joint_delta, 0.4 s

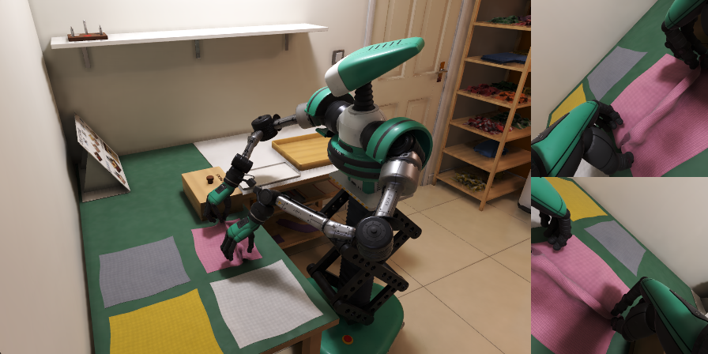R joints 65 46 -74 107 37 -66 56, 535 -111 39, 0 0 -100, 99 16 0, 8, tips 14 35 124, 21 47 124, 4 68 124, -12 52 122, -28 90 109. L joints 58 38 -67 107 30 -75 57, 526 80 33, -1 1 -100, -99 12 1, 50, tips 15 -14 124, 21 -80 126, 4 -79 125, -12 -80 122, -27 -82 110. Torso joints 244. Base. Camera 801 1001 815, -33 -82 -47, -93 37 0

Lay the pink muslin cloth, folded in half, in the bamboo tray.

R498500499499498501501492t502510497i499494498m500500500r500500500l500500500 L497500499500497502501501t500500500i500500500m500500500r500500500l500500500 B500500500
